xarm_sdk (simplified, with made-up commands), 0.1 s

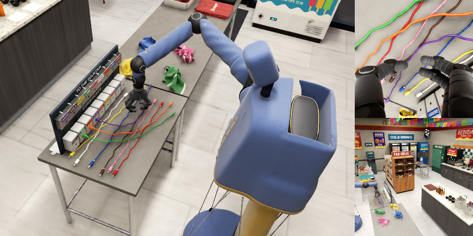R 739 -307 101, 5 -6 -100, 85 53 1, 25, tips 0 -24 159, 15 23 160, -15 23 160. Base. Camera 150 1082 1547, 16 -69 -71, -95 -30 8
arm.set_servo_cartesian([738.6, -307.3, 101.0, 179.5, 4.3, 121.7])
arm.set_gripper_position(137)
arm.move_thumb(0.0, -24.4, 159.1)
arm.move_index(15.2, 22.8, 160.5)
arm.move_middle(-15.2, 22.7, 160.3)
base.move(0.0, 0.0, 0.0)

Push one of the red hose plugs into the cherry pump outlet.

arm.set_servo_cartesian([711.7, -361.9, 100.7, 180.1, 5.2, 111.4])
arm.set_gripper_position(139)
arm.move_thumb(0.0, -24.3, 159.1)
arm.move_index(15.2, 22.7, 160.6)
arm.move_middle(-15.2, 22.8, 160.5)
